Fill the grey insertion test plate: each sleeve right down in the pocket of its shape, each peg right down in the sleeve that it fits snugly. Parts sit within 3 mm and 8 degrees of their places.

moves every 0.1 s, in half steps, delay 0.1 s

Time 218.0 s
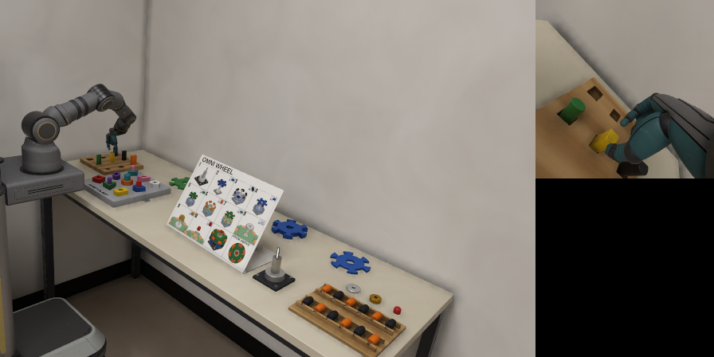C520 R329683794500600500424500565019t513517604i513561605m506536562e344602709

R500532498t500501500i500498500m499500500
Ri500501500
Rm500500501
Ri500502500
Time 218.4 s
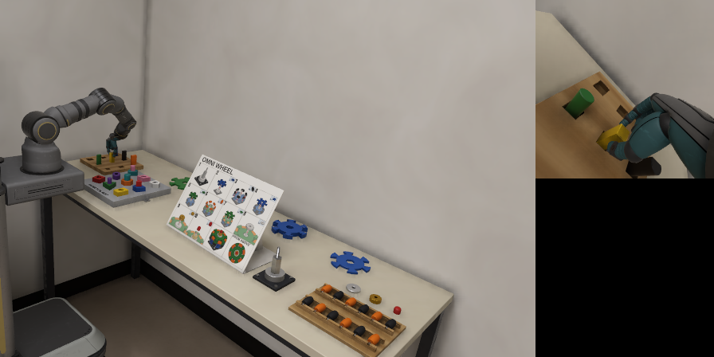C520 R329687794500600500423500564017t513519604i513560605m505536562e345605710

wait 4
R502498498
hold
hold
Rt500506500i500495500
Rt500511500i500489500
Rt500503500i500497500
Rt501508498i501492498m500500498
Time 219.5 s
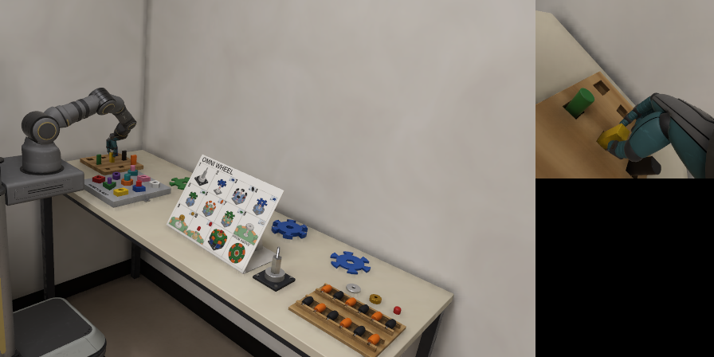C520 R329687794500600500423500564011t513523604i513556606m505536562e345604710

Rt500502499i500496499m500501500
Rt501508498i501490498m500500499
Rt501513496i502485495m500500497
Rt502516495i503484494m500500497
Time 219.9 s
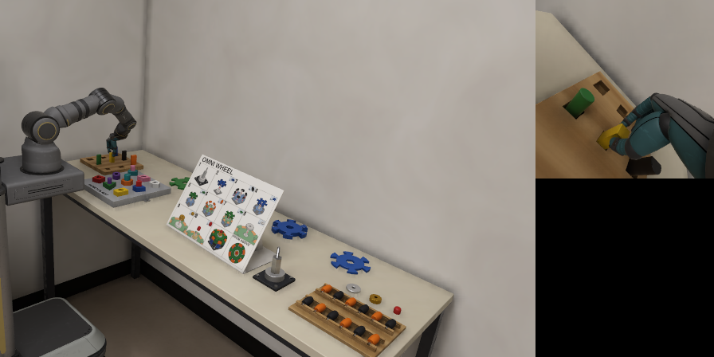C520 R329687794500600500423500564007t513525604i513552605m505537562e345604710

R500488496t501516495m500500497
R502468490m500500497
R505446472500498500500i502486495
R508434442500494500500t502516495m500500497
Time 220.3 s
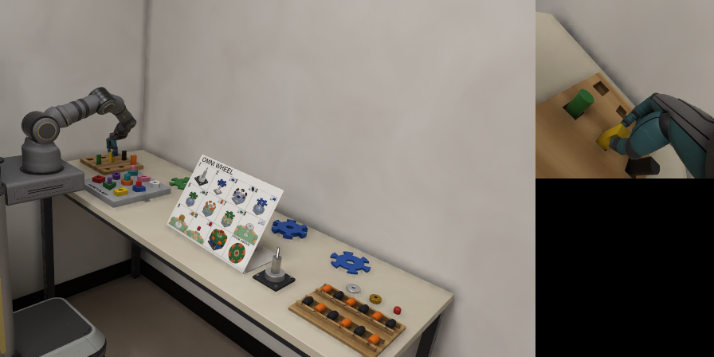C520 R329685794500600500423500564006t513526604i514551605m506537558e345603709

R514434408500490500500
R517442381500486500500
R522456359498482500500m500500498
R522470347498478500500
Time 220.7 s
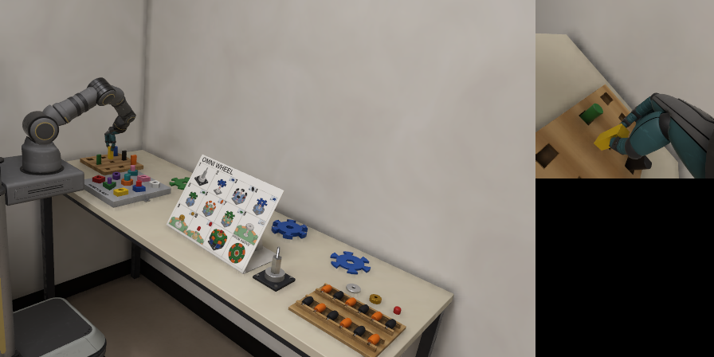C520 R331675782500600501421500561005t513526604i513551605m506537555e348591699

R525480339498474500500e510436396
R523486337498474502500
R523488337498474502500m500501499
R523490337498474502500
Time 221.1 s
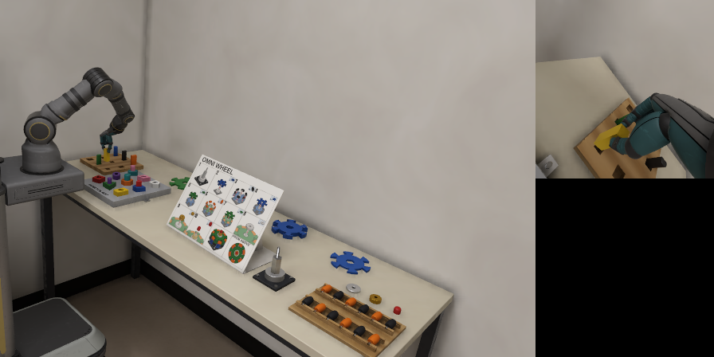C520 R334671754501600500413500549005t513526604i513551605m506537554e349578678

R522492345498476500500
R522498359498480502500
R517508385498486502500
R511522416498490502500
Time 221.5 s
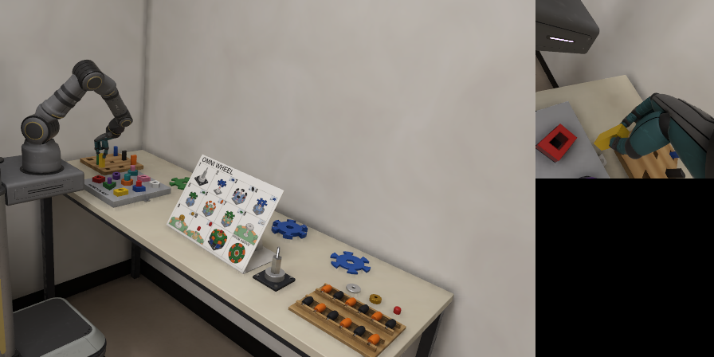C520 R337670730501600501408500538006t513526604i513551605m506538553e345572664

R508526450
hold
R502508492
hold
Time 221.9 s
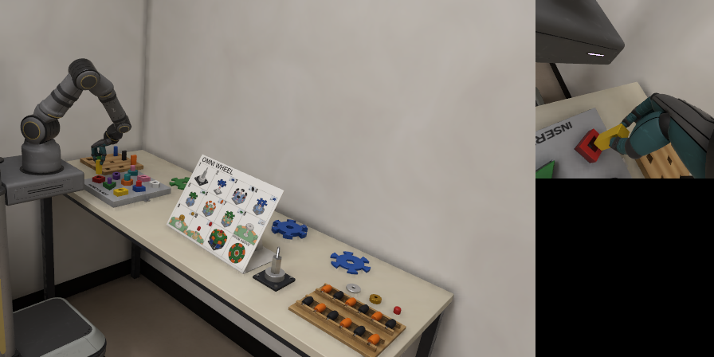C520 R338673721500600500406500535006t513526604i513551605m506538553e346572662

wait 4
R502500500
hold
R502502502
hold
hold
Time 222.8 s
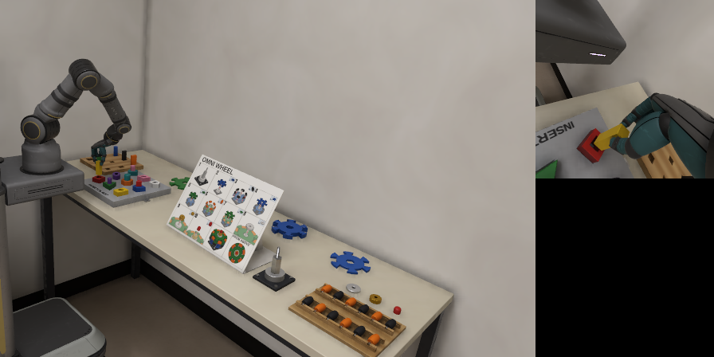C520 R338674721500600500406500535006t513526604i513551605m506538553e346572662

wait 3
R500502500500502500500
R500506498
R500508498
R500510498502502500500
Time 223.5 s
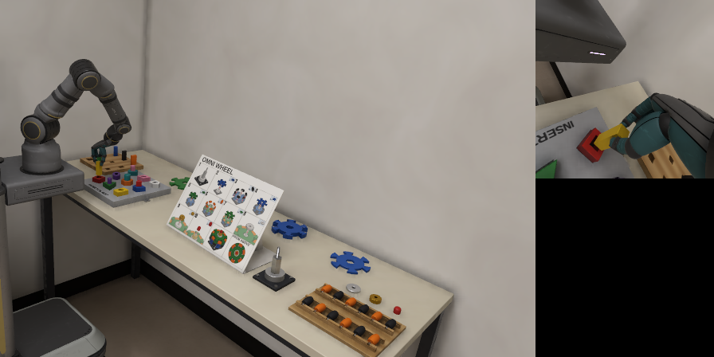C520 R338674721500600500407500536006t513526604i513551605m506538553e346572662

R500512500
R500514500
R500514500
R500514500
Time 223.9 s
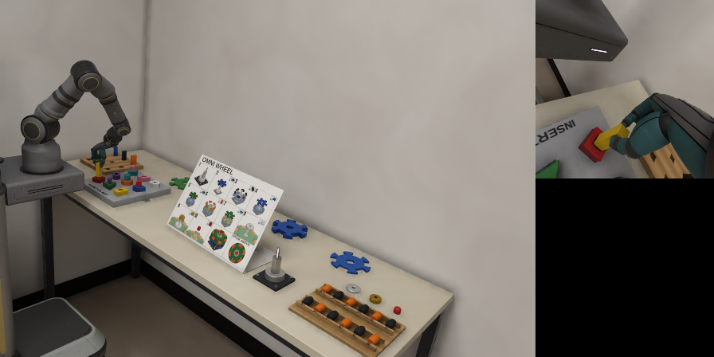C520 R338676721500600501407500537006t513526604i513551605m506538553e348574662

R500514500
R502516500
R502516500
R502514500
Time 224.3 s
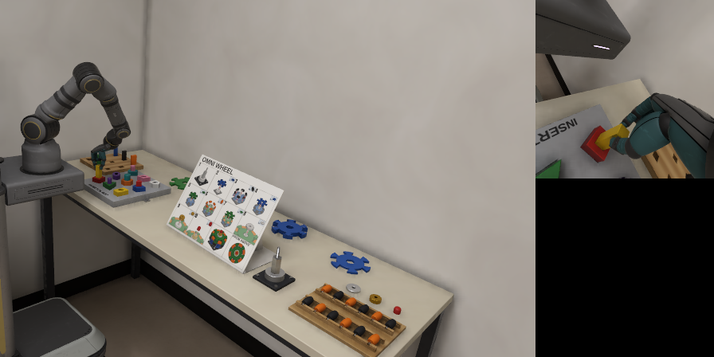C520 R338678721500600501407500537006t513526604i513551605m506538553e349575662

R500514500
R500514500
R500514500
R502514500
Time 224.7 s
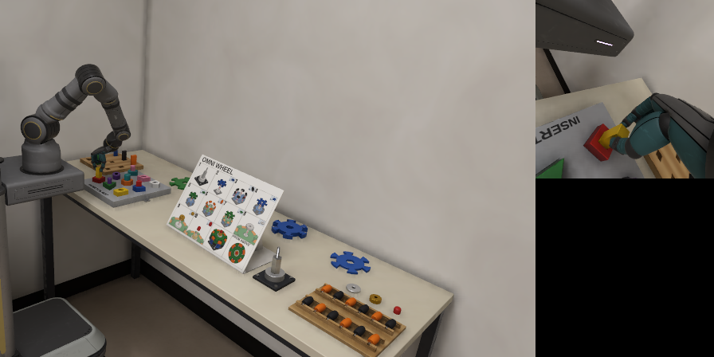C520 R338681721500600501407500537006t513526604i513551605m506538553e351576663

R502514500
R502514500
R500514500
R500514500
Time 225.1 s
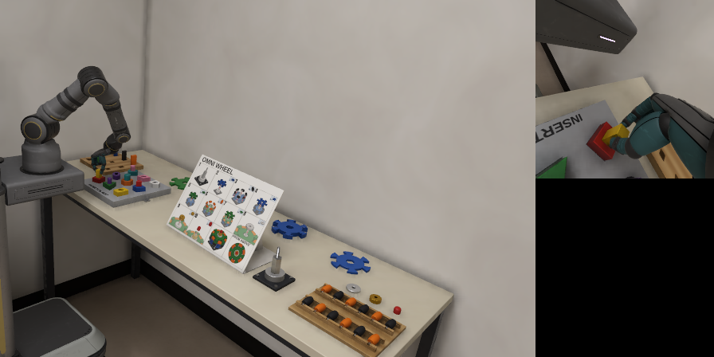C520 R338683721500600501407500537006t513526604i513551605m506538553e353578664

R500516500
R500512500
R502508500
hold
